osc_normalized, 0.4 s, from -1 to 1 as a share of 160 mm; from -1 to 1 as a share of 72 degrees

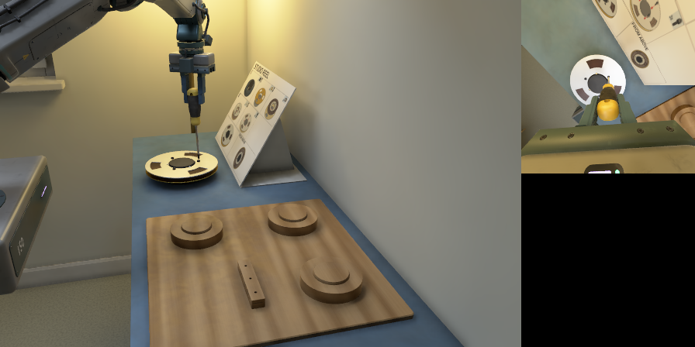R 505 476 1022, 0 0 -100, 86 -52 0, 31. Base. Camera 378 -727 1320, 23 89 -40, 97 -25 0

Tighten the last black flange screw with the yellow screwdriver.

[-0.001, -0.009, 0.003, -0.004, -0.007, 0.665, 0.61, 0.000, 0.000, 0.000]
